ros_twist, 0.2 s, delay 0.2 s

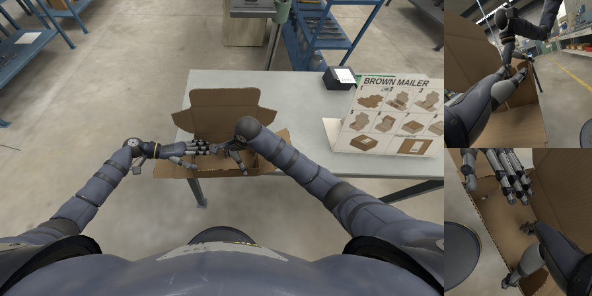R 409 -52 841, -37 -21 -90, 79 45 -43, 96, tips 14 -20 119, 21 112 121, 4 113 121, -12 113 119, -28 110 99. L 412 113 824, -18 -58 -80, -24 81 -53, 48, tips 69 -88 87, 34 -146 93, 5 -156 99, -23 -148 94, -49 -123 83. Base. Head 0 59. Camera 115 -1 1440, 52 0 -85, 0 -100 0

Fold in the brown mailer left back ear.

right_twist: {linear: {x: 0.000, y: 0.000, z: 0.000}, angular: {x: 0.00, y: 0.00, z: 0.00}}
right_gripper: {position: 0.096}
right_thumb: {thumb_x: 0.001, thumb_y: 0.006, thumb_z: 0.000}
right_index: {index_x: 0.000, index_y: 0.000, index_z: 0.000}
right_middle: {middle_x: 0.000, middle_y: 0.000, middle_z: 0.000}
right_ring: {ring_x: 0.000, ring_y: 0.000, ring_z: 0.000}
right_little: {little_x: 0.000, little_y: 0.000, little_z: 0.000}
left_twist: {linear: {x: 0.000, y: 0.000, z: 0.000}, angular: {x: 0.00, y: 0.00, z: 0.00}}
left_gripper: {position: 0.048}
left_thumb: {thumb_x: 0.000, thumb_y: 0.000, thumb_z: 0.000}
left_index: {index_x: 0.000, index_y: 0.000, index_z: 0.000}
left_middle: {middle_x: 0.000, middle_y: 0.000, middle_z: 0.000}
left_ring: {ring_x: 0.000, ring_y: 0.000, ring_z: 0.000}
left_little: {little_x: -0.005, little_y: -0.012, little_z: -0.022}
cmd_vel: {linear: {x: 0.000, y: 0.000}, angular: {z: 0.00}}
head: {pan: 0.00, tilt: 0.00}
